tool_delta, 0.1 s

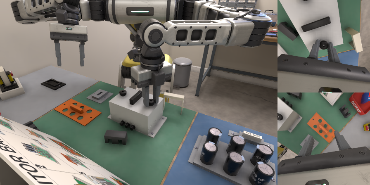R -238 215 532, -4 93 -37, -91 -19 -36, 60. L 32 308 430, 0 100 0, 89 0 46, 24. Base. Camera 408, -1 54 84, 100 2 0

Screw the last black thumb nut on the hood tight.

R500500500 L500500501500500556476 B500500500
